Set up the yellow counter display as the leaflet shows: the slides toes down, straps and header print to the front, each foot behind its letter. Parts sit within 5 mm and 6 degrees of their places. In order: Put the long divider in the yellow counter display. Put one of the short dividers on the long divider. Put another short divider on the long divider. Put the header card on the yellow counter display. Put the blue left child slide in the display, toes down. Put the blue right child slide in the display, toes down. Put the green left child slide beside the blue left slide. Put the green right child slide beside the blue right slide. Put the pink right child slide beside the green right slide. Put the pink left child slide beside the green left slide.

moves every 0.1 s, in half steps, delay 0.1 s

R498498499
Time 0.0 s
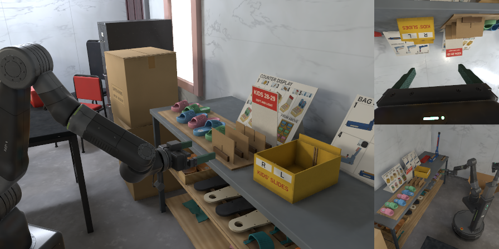C521 R505609480582507556443502582110e397532445

R498494499
R498486499e500488500
R497476501e502476501
R497466501e503466499
R498456499e498460499
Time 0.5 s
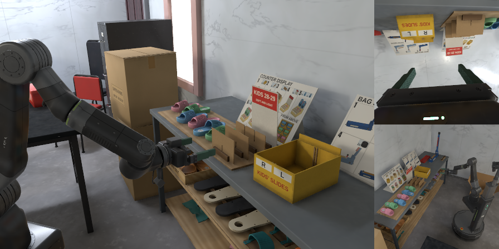C521 R505605480582507556443502582110e397529445

R496446499e491456501
R496452499e494458500
R498458499e500460500
R500458500e500460500
R498458499e500460500
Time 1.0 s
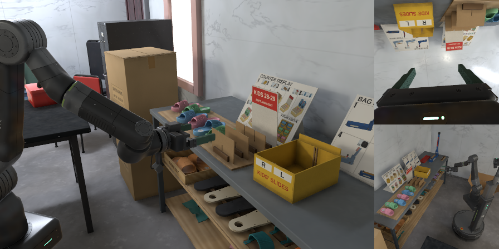C521 R505591480582507556443502582110e396515445

R496458499e500460500
R498458499e500460500
R498460499e502460501
R498460499e502460501
R498458499e500460500
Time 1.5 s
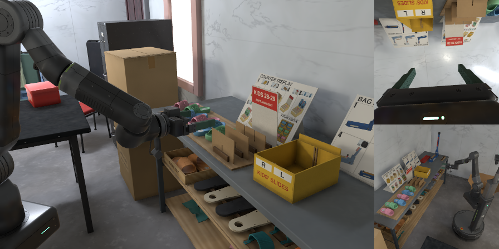C521 R505580480582507556443502582110e396504445

R498458499e500460500
R497460501e502460501
R497460501e502460501
R496458499e500460500
R496456499e498460499
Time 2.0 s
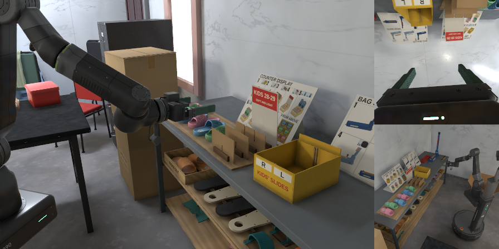C521 R505569480582507556443502582110e396493445

R498458499e500460500
R498466499e507464498
R498478499e511470497
R498488499
hold
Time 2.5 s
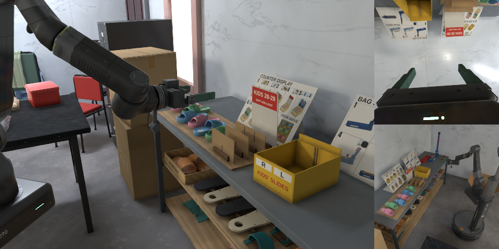C521 R505562480582507556443502582110e397484445

R496498501
hold
hold
R491490503497492503500
R483488507496484507500
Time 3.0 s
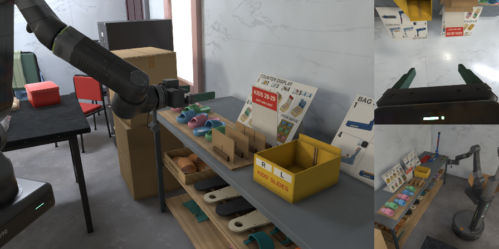C521 R505561480581509558441502581110e396484445

R479502512492478512500
R482522515486474516500
R485536512484474518500
R485544506483476520500
R486548497480478521500
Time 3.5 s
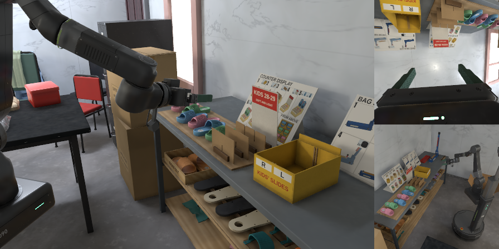C521 R500568483563528573424501565110e397484446

R486550491478478522493
R486550485477480524500
R487550477475484523488
R487552470473486523500
R485550463473488523495
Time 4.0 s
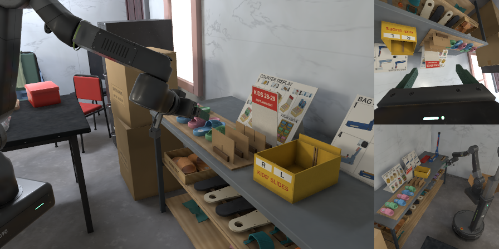C521 R498581479543553573415496552098e402487446

R485548457472488520500
R482548452472490520494
R482546448472492522500
R479544444470492521495
R478542440468492521500
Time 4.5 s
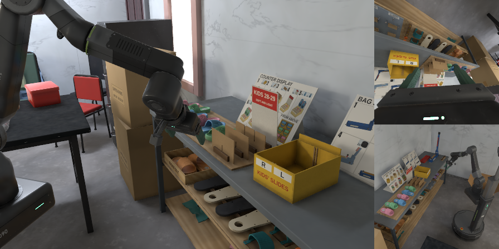C521 R494595466522577559411491545082e408491446

R473542436468494521495
R471540435468494519500
R470538433468494519494
R470536431466496518500
R468534430467496516500
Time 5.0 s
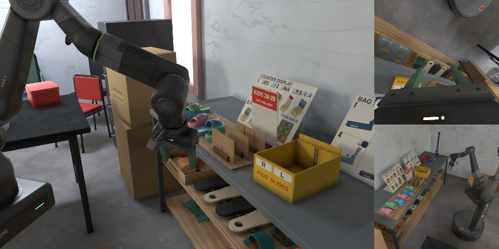C521 R486607446501595531411487544071e414495446

R468530430467496516500
R468526430465496516500
R470524431464496513500
R472520432465494511500
R474518432465494511500
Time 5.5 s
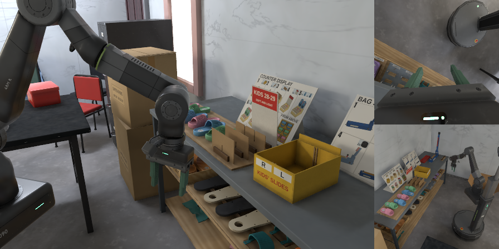C521 R478615426487599499411489544071e417497446

R477514435463494509500
R479512438463492509500
R482510441464490507500
R487510443466488506500
R492508449469486504500
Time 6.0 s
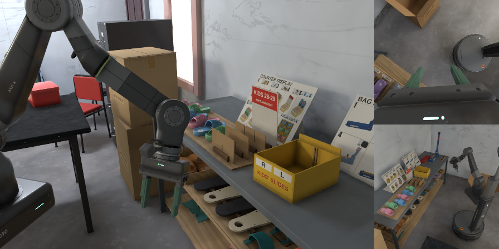C521 R474618409481592465408496539071e421501447

R494510460474488502500
R496510473483492501500
R498506487492494499500
hold
R496500501498500499500
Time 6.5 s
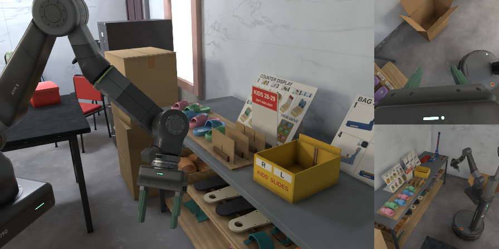C521 R474620403483586452406500533071e423503447

hold
R498498499
hold
B503503505
B509509513
B515517522
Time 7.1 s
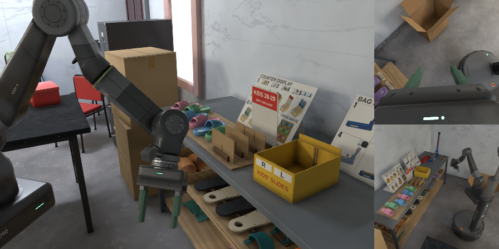C521 R475620404484586451405500532071e426503449

B521523530
B526529538
B531535545
B535540552
B538544557
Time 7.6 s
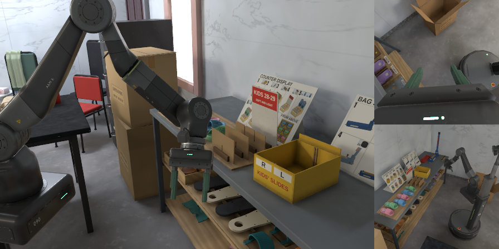C521 R496620430490586450402500521071e441503468

B540547561
B542550565
B543551567
B544552567
B544552566
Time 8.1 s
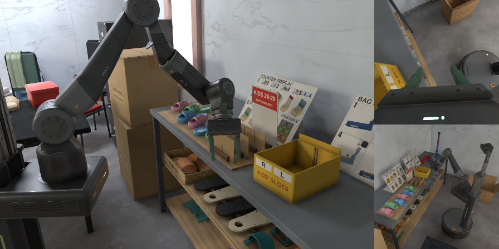C521 R527620488502586448400500497071e464503511

B542550565
B540547562
B538544557
B535540552
B530535546
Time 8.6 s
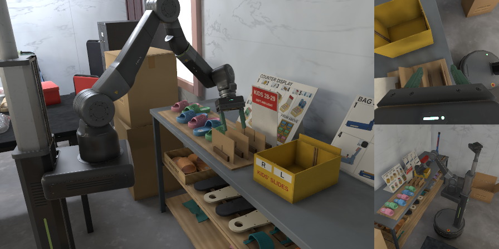C521 R543620553514586450404500473071e476503560

B526529539
B521523531
B515517522
B509510513
B504503505
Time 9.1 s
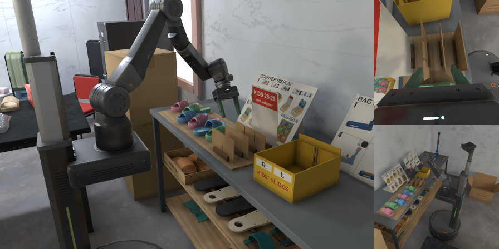C521 R545620590521585453409500460071e477503588

hold
hold
hold
hold
hold
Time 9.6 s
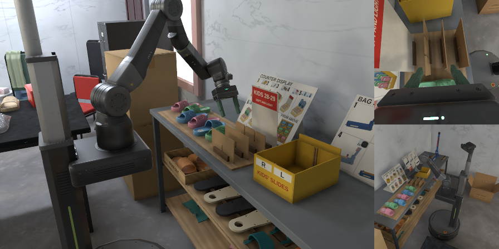C521 R545620592521586453409500459071e478503590

R499498497
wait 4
R497498497
hold
R499498497
hold
R499498497
R501500496500500500487
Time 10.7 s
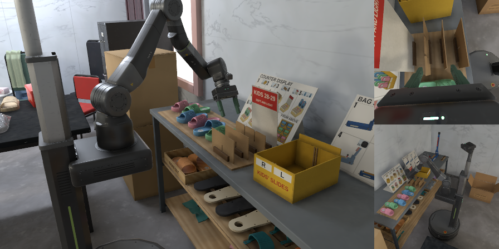C521 R545620592521586453409500459071e478503589

R516506484
R532512473500500500473
R548520463
R554526459502500501473
R547536461
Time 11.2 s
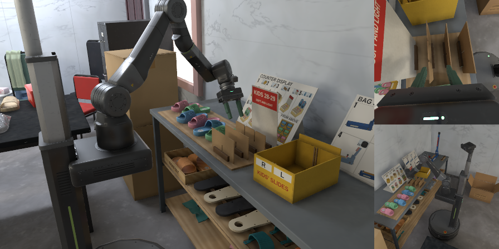C521 R553624586521586453409500459035e486507587

R534540467500500500493
R523542476
R515544482
R506542487
R503534491
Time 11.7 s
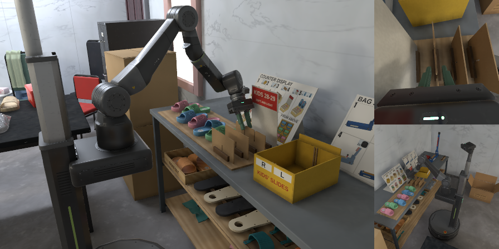C521 R561636579520586453409499459027e495515586

R500518494
R499504497501500498497
hold
hold
hold
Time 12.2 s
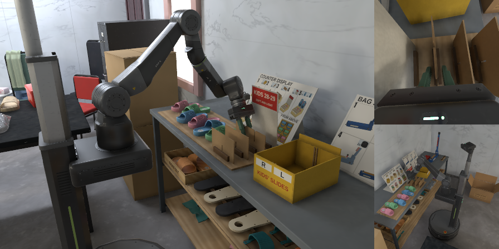C521 R561639578521586453409500459024e496517587

R498498499500500500476
hold
hold
hold
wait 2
R500474500
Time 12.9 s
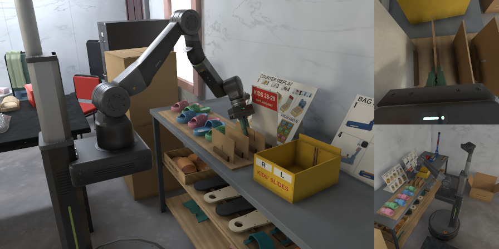C521 R561639578521586453409500459003e496517587

R501446498
R497428495499500502500
R497420489501498504500
R492412472503492509500
R484410453503488516500
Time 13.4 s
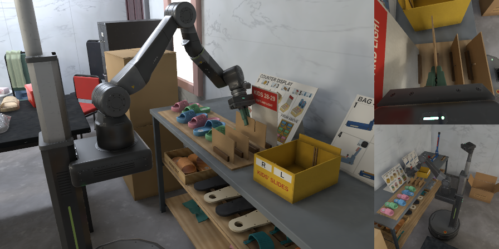C521 R561623576520587454410498457003e488505580

R477420437508482522500
R470434431510478527500
R466448430511476525500
R467458434513474523500
R468466437515472520500
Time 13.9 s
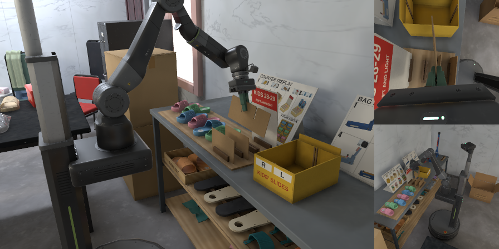C521 R555605561510593464420486442003e479493566

R468472439515470518500
R468476443516470514500
R472478446519468513500
R477478450518468508500
R482480452518468504500
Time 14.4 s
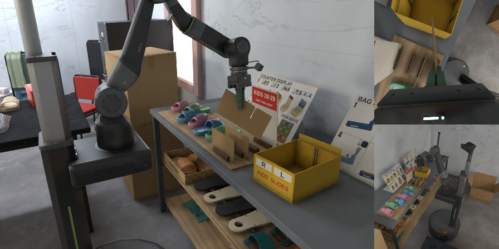C521 R546597543503599483445488417003e469484551

R486484453518466502500
R491484453517466499500
R498486455516468497500
R504488455515466492500
R511490455514466490500
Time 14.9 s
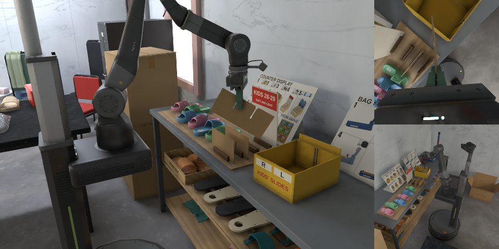C521 R544593530506600502474503403003e465482541

R513492454513468487500
R518494453511468485500
R523494451509468480500
R526496448507468479500
R528496446505470478500
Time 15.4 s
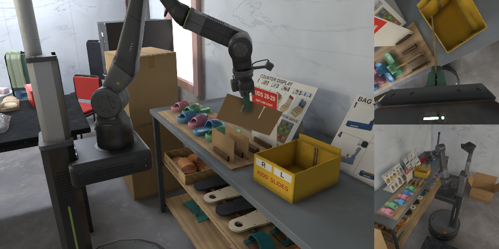C521 R550591517518597516507515401003e467483533

R529500444502470475500
R532502443501470473500
R535506440499472472500
R537518441494474473500
R542534444492478474500
